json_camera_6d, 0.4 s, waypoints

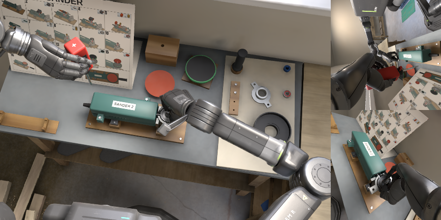R 12 13 1131, -13 40 91, -46 -83 31, 8, tips 18 31 106, 18 62 108, 7 45 62, -10 43 56, -22 42 51. L -232 -126 970, 57 -17 80, -60 -75 27, 35, tips 16 -21 124, 21 -72 125, 3 -71 125, -12 -71 121, -27 -88 110. Base. Camera 1143, 0 -36 -93
{"right": {"position": [0.012, 0.013, 1.131], "rotation": [-0.879, 0.378, -0.292, -0.460, -0.833, 0.308], "gripper": 0.008, "thumb": [0.018, 0.031, 0.106], "index": [0.018, 0.062, 0.108], "middle": [0.007, 0.045, 0.062], "ring": [-0.010, 0.043, 0.056], "little": [-0.022, 0.042, 0.051]}, "left": {"position": [-0.232, -0.126, 0.970], "rotation": [-0.561, 0.634, 0.532, -0.598, -0.755, 0.269], "gripper": 0.035, "thumb": [0.016, -0.021, 0.124], "index": [0.021, -0.072, 0.125], "middle": [0.003, -0.071, 0.125], "ring": [-0.012, -0.071, 0.121], "little": [-0.027, -0.088, 0.110]}, "base": [0.000, 0.000, 0.000]}

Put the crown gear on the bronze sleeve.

{"right": {"position": [0.012, 0.013, 1.131], "rotation": [-0.879, 0.378, -0.292, -0.460, -0.833, 0.307], "gripper": 0.010, "thumb": [0.018, 0.029, 0.106], "index": [0.018, 0.064, 0.108], "middle": [0.007, 0.045, 0.062], "ring": [-0.010, 0.043, 0.056], "little": [-0.021, 0.042, 0.051]}, "left": {"position": [-0.233, -0.126, 0.970], "rotation": [-0.561, 0.634, 0.533, -0.598, -0.755, 0.268], "gripper": 0.021, "thumb": [0.018, -0.063, 0.106], "index": [0.021, -0.049, 0.118], "middle": [0.004, -0.058, 0.120], "ring": [-0.011, -0.064, 0.120], "little": [-0.027, -0.088, 0.110]}, "base": [0.000, 0.000, 0.000]}
